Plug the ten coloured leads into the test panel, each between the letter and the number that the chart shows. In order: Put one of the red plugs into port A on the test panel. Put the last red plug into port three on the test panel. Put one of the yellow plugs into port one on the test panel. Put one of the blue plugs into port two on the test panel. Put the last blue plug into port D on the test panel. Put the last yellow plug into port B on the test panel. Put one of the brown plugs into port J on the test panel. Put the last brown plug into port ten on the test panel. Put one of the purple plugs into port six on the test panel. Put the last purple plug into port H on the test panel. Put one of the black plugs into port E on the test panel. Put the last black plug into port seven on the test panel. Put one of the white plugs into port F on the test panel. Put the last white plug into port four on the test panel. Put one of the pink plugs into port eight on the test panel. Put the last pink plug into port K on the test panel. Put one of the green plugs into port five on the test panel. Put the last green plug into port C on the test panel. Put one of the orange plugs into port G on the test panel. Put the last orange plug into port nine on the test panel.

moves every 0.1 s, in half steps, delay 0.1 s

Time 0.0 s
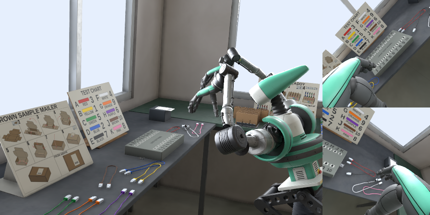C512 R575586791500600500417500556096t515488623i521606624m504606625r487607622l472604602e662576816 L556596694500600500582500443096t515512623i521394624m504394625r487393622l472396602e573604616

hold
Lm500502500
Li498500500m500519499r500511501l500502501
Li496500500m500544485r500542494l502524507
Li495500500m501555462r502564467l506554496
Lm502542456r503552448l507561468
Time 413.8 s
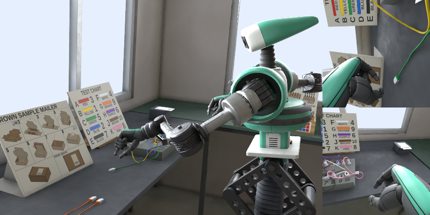C512 R576617779455584469436495577008t515530624i515564625m506543575r490541566l479539560e690563741 L465642659444564447572505431009t515470624i515436625m506456574r490460566l479461559e529598585

L498530500500500502500
hold
L502502502
hold
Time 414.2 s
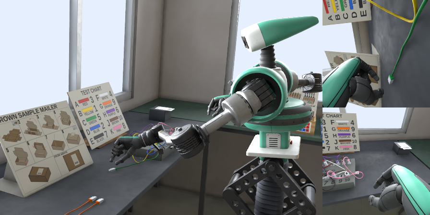C512 R577617779455584468436495577008t515530624i515564625m506543575r490541566l479539560e690563741 L462648658443560445572506431009t515470624i515436625m506456574r490460566l479461559e530600587

hold
hold
hold
L500498502
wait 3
L497514506502500498500
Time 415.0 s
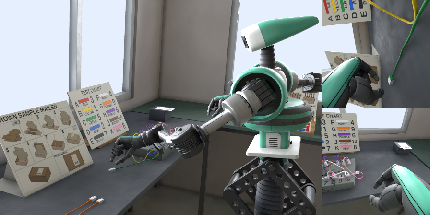C512 R576617779455584468436495577008t515530624i515564625m506543575r490541566l479539560e690563741 L463648658443561445572506431009t515470624i515436625m506456574r490460566l479461559e530600587

L495526511504500497500
L497532512504498497500
L497530506
L500530502
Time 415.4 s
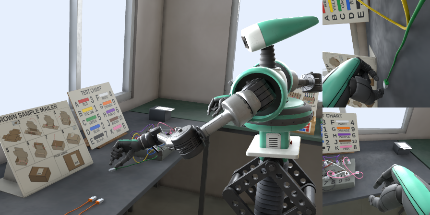C512 R576617779455584468436495577008t515530624i515564625m506543575r490541566l479539560e690563741 L462653660444563446573506432009t515470624i515436625m506456574r490460566l479461559e531601590

L500526500
L500516500
hold
Lt504500500
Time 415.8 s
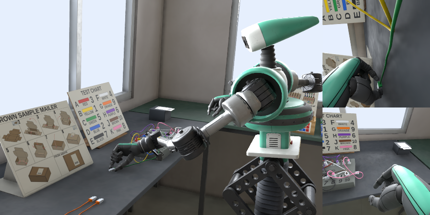C512 R577617779455583469436495577008t515530624i515564625m506543575r490541566l479539560e690563741 L462656660444563446573506432009t512470624i515436625m506456574r490460566l479461559e532603592

hold
Lt504498500i500502500
L498504498t503496500i500504500
L498504498500500498500
Lt503495500i500505500
Lt503496500i501506500
Lt503496501i501506500
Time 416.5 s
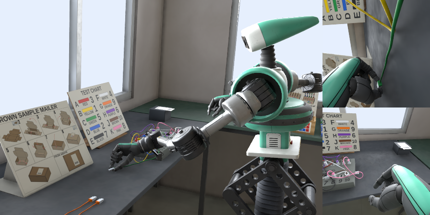C512 R577617779455583468436495577008t515530624i515564625m506543575r490541566l479539560e690563741 L462656661444563446573506432006t512468624i515437626m506457574r490460566l479461559e532602591

L500500496t502496500i501508499
L500484496t502495500i501509499
L502462500502500498500t502497499i501506498e489484489
L506438519511498491500t502491497i502509497m500500498r500500498l500500499e484478496
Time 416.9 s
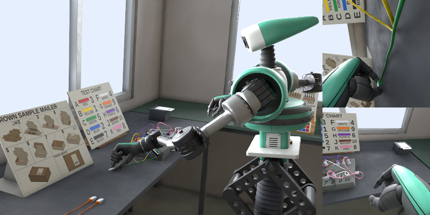C512 R577617779455584468436495577008t515530624i515564625m506543575r490541566l479539560e690563741 L462656660444563446573506432002t513465625i515441627m506457574r490460566l479461559e532602591

L513430540520494482500t501491497m500500497r500500497l500500497e485480510
L522438569536488468500t501490497m500500497e490488533
L529452590547486460500t501492498m500500497r500500497l501500497e494496550
L532454601554484456500m500500497r500500497l501499498
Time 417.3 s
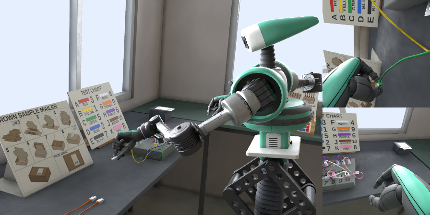C512 R577617779455584469436495577008t515530624i515564625m506543575r490541566l479539560e690563741 L464644668455576454577507436001t514465624i516442626m506456572r490460563l479461557e529599593

L532450601556484457500t501491497m500500497l501499498
L532446599560484459500t501492498m500500497r500500497l500499498
L532448597559484461500t501491497m500500497r500499498
L532452597561484463500t501490497i501510497m500500497r499499498l500499498
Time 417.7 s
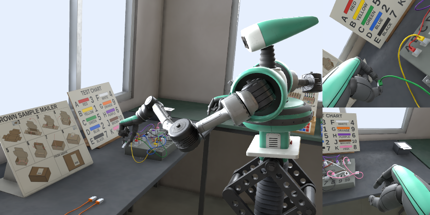C512 R576617779455584468436495577008t515530624i515564625m506543575r490541566l479539560e690563741 L472634690485598486585505448001t514465624i516442626m506456568r491460560l479460554e529599604

L532458599563482465500t501491497i500508497m500500497e515512538
L534474597562482467500t502490497i501510496m500499498r499499498
L535492595562484469500t502489497i502512496m500499498l500499499
L531512589560486473500t502487496i502513496m500499498
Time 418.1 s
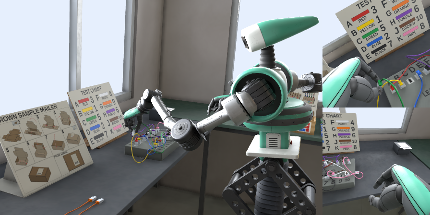C512 R577617779455584468436495577008t515530624i515564625m506543575r490541566l479539560e690563741 L479626712509595528592503461001t513465624i516442626m506456565r490459558l479459553e532601613

L527526576553486478500t502486495i502514495r500499499l500499499
L516538546534490486500t502484495i502516494r500499499l500500499
L508542519
L500530502t503485495r500499499
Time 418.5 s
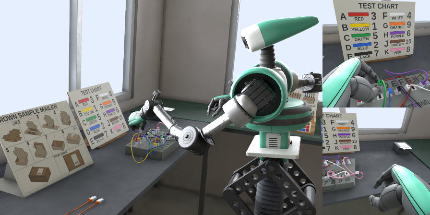C512 R577617779455584468436495577008t515530624i515564625m506543575r490541566l479539560e690563741 L485630728519577560595500470001t513465624i516442626m506455563r490458557l478458551e540608618

Lt502489497i502511496
Lt502493498i501507498
Lt502492498m500501501r500500501l501500501
hold
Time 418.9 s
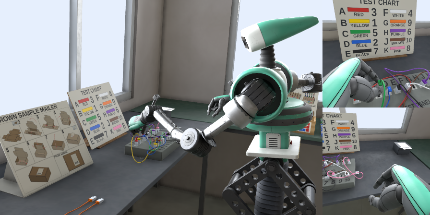C512 R576617779455584468436495577008t515530624i515564625m506543575r490541566l479539560e690563741 L485633729519577561596500470002t513465624i516442626m506455563r490457556l478458551e541610618

L502502500498500500500m500501502l501501501
L504504502490498501500
L507508505481498504500
L511512507473498505500i502509497r500500501
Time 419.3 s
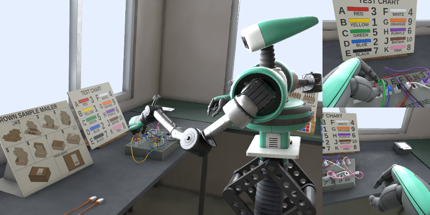C512 R576617779455584468436495577008t515530624i515564625m506543575r490541566l479539560e690563741 L485634729519578559596499471001t514465624i516441626m506456565r490457557l479459552e541609619

L511516507473498505500
L507520505481498504500i502510497
L504520500490498503500t502492498i501509497
hold
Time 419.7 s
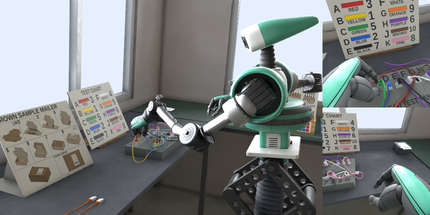C512 R577617779455584468436495577008t515530624i515564625m506543575r490541566l479539560e690563741 L487638730515587546596498472001t514465625i517442626m506456565r490457558l479459552e541606624

hold
hold
hold
hold
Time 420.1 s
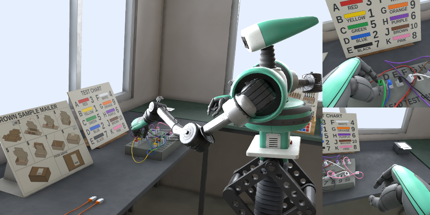C512 R577617779455584468436495577008t515530624i515564625m506543575r490541566l479539560e690563741 L487639729515588544596498473002t514466625i516442626m506456565r490457558l479459552e541606624

hold
L502502500
hold
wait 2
L498502502495502495500e487484506
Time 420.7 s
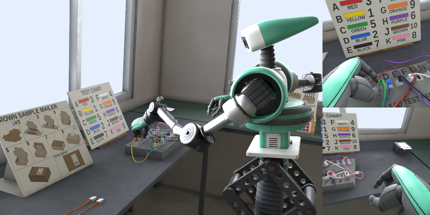C512 R577617779455584468436495577008t515530624i515564625m506543575r490541566l479539560e690563741 L488639729515588544596498473002t514466625i516442626m506456565r490457558l479459552e541607624

L498504504491504493500
L496506501493504495500e483476508
L500510500
L499508496
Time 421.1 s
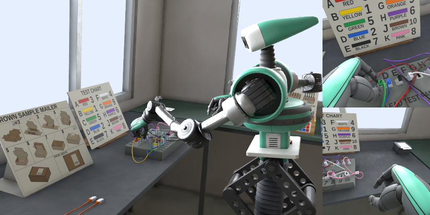C512 R576617779455584468436495577008t515530624i515564625m506543575r490541566l479539560e690563741 L487640730519590540595493471002t514466625i516442626m506456565r490457558l479459552e539603626

L500508496t501490497i501510497
L497508494t501489497i501511497m500499499r500500499l500499500
L497510494t502487496i502513496m500499498r500500498l500499499
L499512494t502486496i503514495
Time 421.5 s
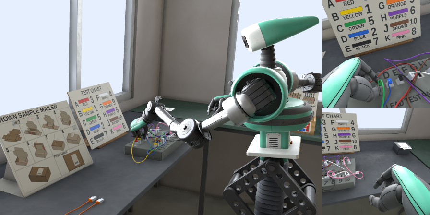C512 R577617779455584469436495577008t515530624i515564625m506543575r490541566l479539560e690563741 L487640729518590540595494471002t515466625i516443626m506455565r490457558l478459552e538603625

L499514496t502484495i503516494
Lt502483495
Lr500499499
L500512498
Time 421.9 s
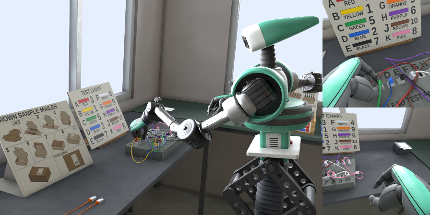C512 R577617779455584469436495577008t515530624i515564625m506543575r490541566l479539560e690563741 L487641728518589541595494471002t515466625i517443626m506455563r490457556l478458551e538603624

hold
L500510498
L500502498
L500492498
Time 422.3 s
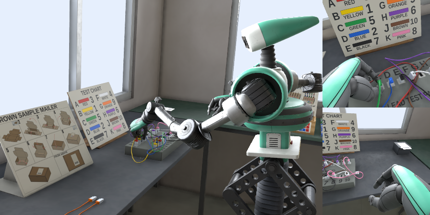C512 R577617779455584469436495577008t515530624i515564625m506543575r490541566l479539560e690563741 L487641728518590541595494471002t515465625i517443626m506455563r490457556l478458551e538603624

L498492498
L499494496
L499498496t502487496i501512496m500500499
L500502498t501491497i500509497
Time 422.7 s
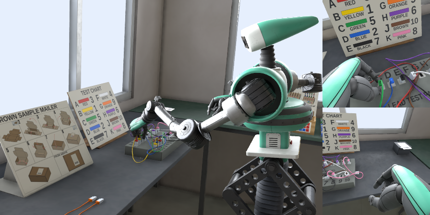C512 R576617779455584468436495577008t515530624i515564625m506543575r490541566l479539560e690563741 L487640728519590540595493471002t514465625i517443626m506455563r490457556l478458551e538603624

L500506500m500500501r500501501l500500501
L500508502
L500512500m500501502r500501502
L500514500t502489497i502510497r500500501
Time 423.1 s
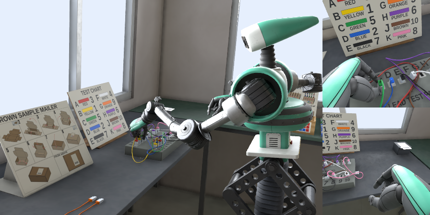C512 R577617779455584469436495577008t515530624i515564625m506543575r490541566l479539560e690563741 L487640728519590540595493471002t514466625i516443626m506455564r490457557l478458552e538603624

L500514498t502487496i502512496m500500499r499500500
Lt501486496i502513496r499499499l501500499
Lt501484495i502514495
L498512498t501483495i502516494l500500499
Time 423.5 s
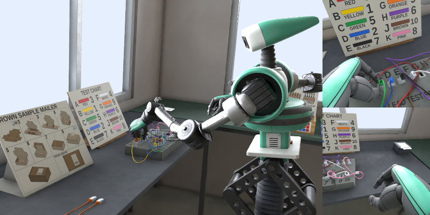C512 R577617779455584469436495577008t515530624i515564625m506543575r490541566l479539560e690563741 L487641728518589541595494471002t515466625i516444626m506455563r490457557l478458552e538604624

L498510498t502482495i503516494r500500499
L502494502e494492501
L503478508e491488505
L503470510t502482494
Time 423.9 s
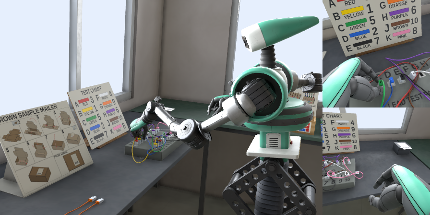C512 R577617779455584468436495577008t515530624i515564625m506543575r490541566l479539560e690563741 L487640728519590540595493471002t515466625i517443626m506455563r490457556l478458551e538603624

L503472508t501487496i500513496
L502482502t501490497i499509497
L502492500i500510497m500500501r500500501l501500501
hold
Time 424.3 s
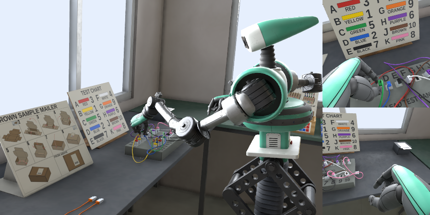C512 R577617779455584468436495577008t515530624i515564625m506543575r490541566l479539560e690563741 L487635730519590540595493471002t514465625i516442627m506455563r490457556l478458551e537601625

Lm500500502
hold
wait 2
L498500498
hold
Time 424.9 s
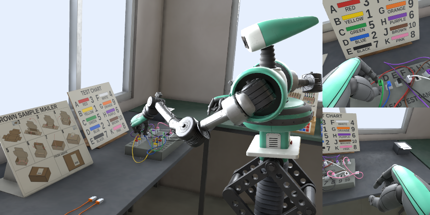C512 R577617779455584468436495577008t515530624i515564625m506543575r490541566l479539560e690563741 L487635730519590540595493471002t514465625i516442627m506455565r490457557l478458552e537601625

hold
hold
L500512498504496502500
L502524496508492503500
L502526496i502511496r500501501l500501501
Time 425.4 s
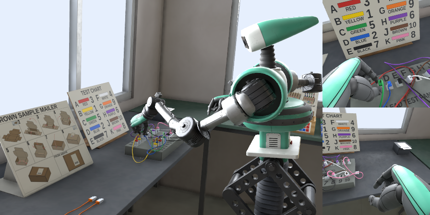C512 R577617779455584468436495577008t515530624i515564625m506543575r490541566l479539560e690563741 L487636729518589541596494472002t514465625i516442627m506455565r490457557l478458552e537602624

L500516500504498500500
L500512502i502510497
L500512500l501500500
L500510498
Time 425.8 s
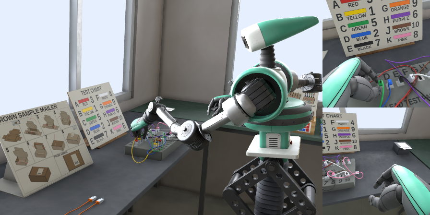C512 R576617779455584468436495577008t515530624i515564625m506543575r490541566l479539560e690563741 L487640729516588544596496474002t514466625i516443626m506455565r490458558l478459553e539604623

Lt502489497i501511496
L499508494t502488497i501513496m500500499r500499499
Lt502486496i502514495l500499499
L499510494t502485496i502515495m500500498r500499498
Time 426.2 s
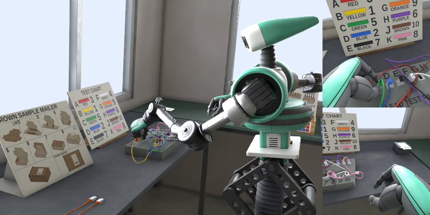C512 R577617779455584469436495577008t515530624i515564625m506543575r490541566l479539560e690563741 L487641729516588545596496474002t514466625i516443626m506455565r490458558l479459552e539605623

L500512496t502483495i503516494
Lt502482494i503518493
hold
hold
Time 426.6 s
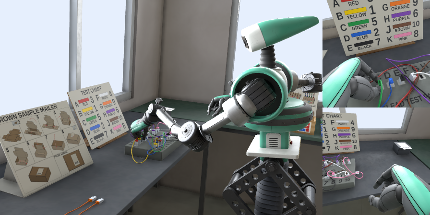C512 R577617779455584469436495577008t515530624i515564625m506543575r490541566l479539560e690563741 L487641728516588545596496474001t514465625i516443626m506455563r490457556l478458551e539605622

Lt504474490i505525489
L500510498t505467485i507532484
L499514496t505466485i507533483
L499518496
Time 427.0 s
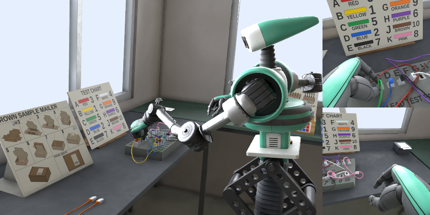C512 R577617779455584468436495577008t515530624i515564625m506543575r490541566l479539560e690563741 L487641728516588545596496474001t514465625i516443626m506455563r490457556l478458551e539605622

L499522496
L499524496
L498528498
L498532498
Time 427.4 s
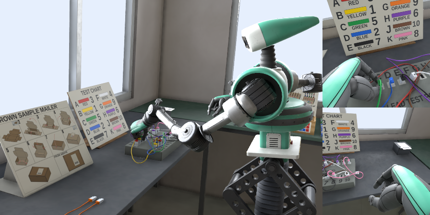C512 R577617779455583469436495577008t515530624i515564625m506543575r490541566l479539560e690563741 L487642728515588545596497474000t515465625i516444626m506455563r490457556l478458551e539605622

L498534498
L500530498
hold
hold
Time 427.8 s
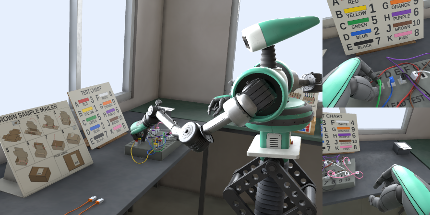C512 R577617779455583469436495577008t515530624i515564625m506543575r490541566l479539560e690563741 L487643728515588545596497474001t515465625i516444626m506455563r490457556l478458551e539605623

L500514500
L500502500t503475489i505523489m500500502r500501502l500501501
L500500500t501491496i501506496m500501505r500501504l500501503
L500500500t501504499i500494499m500503508r500503507l501503506
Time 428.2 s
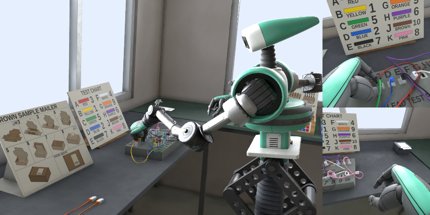C512 R577617779455584469436495577008t515530624i515564625m506543575r490541566l479539560e690563741 L487643728516588544596496474001t514465625i516444626m507455563r490457556l478458551e539605623

Lt501505500i499492500m500501509r500502508l501502507
L498498500t501505500i499492500m499500508r500501507l500501507
L499488496i499495500m499498506r500500504l500500505
L497472492t500501500i500499500m499499505r500500504l500500504
